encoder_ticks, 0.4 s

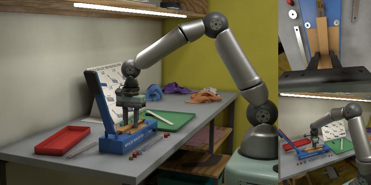R joints -11 24 8 101 -4 56 -70, 524 150 75, 0 0 -100, 100 0 0, 33. Torso joints 388. Camera -116 1472 452, 41 -90 -17, -91 -42 1
1922,2321,2137,3192,2005,2682,1253,33,388

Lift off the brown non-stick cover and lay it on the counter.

1922,2322,2137,3192,2005,2682,1253,0,388
